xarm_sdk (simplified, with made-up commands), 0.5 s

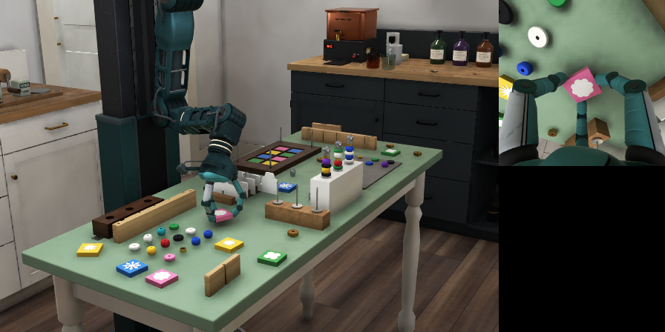R 293 -93 36, 0 1 -100, -19 98 1, 53, tips 0 -36 152, 28 16 151, -31 18 152. Base. Camera 1330 -1225 644, -61 74 -30, 77 63 -2
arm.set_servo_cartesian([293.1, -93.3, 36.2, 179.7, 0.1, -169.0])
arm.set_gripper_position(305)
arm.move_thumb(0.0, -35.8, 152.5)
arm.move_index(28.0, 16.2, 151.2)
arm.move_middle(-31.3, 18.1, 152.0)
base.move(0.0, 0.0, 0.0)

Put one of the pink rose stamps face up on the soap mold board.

arm.set_servo_cartesian([348.4, -23.1, 128.1, 179.4, -1.0, -149.2])
arm.set_gripper_position(220)
arm.move_thumb(0.0, -26.3, 150.2)
arm.move_index(20.7, 12.6, 149.2)
arm.move_middle(-20.4, 11.1, 149.0)
base.move(-0.1, 0.0, 0.0)
